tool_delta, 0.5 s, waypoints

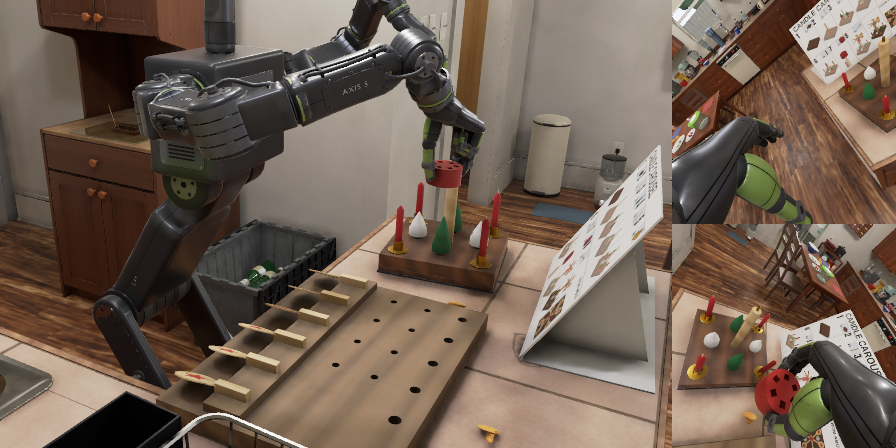R 193 320 1064, 0 100 1, 79 0 62, 51, tips 15 12 124, 24 79 125, 6 78 125, -11 43 56, -22 42 51. L 195 242 1585, 0 100 0, -91 0 41, 96, tips 15 12 123, 21 -106 124, 4 -106 125, -13 -107 122, -28 -104 102. Base. Camera 563, 1 37 93, 100 -3 0

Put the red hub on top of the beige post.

R580614469500501464486t501515498i499491499m500493498r500499500l501500500 L499500500 B500500500
